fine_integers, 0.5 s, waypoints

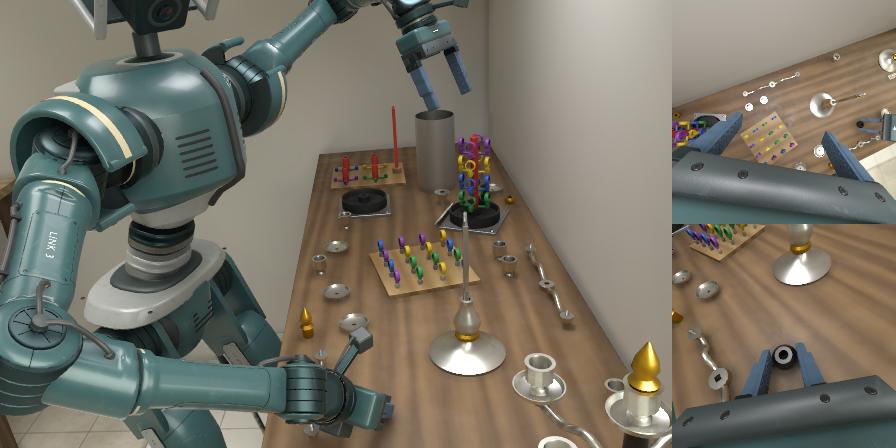R 410 -143 820, 13 73 -67, 98 -18 0, 34. L 437 261 1175, 41 -10 -91, -25 -97 0, 110. Base. Camera 686 -805 1439, -38 83 -41, 92 38 -10
41045,-14308,81960,-18997,-15938,-8437,3391,43698,26138,117453,29936,-3786,6601,11000,0,0,0

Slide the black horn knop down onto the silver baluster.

41320,-13656,84960,-19011,-15934,-8429,53,43720,26015,117513,29900,-3925,6593,11000,0,-4,0
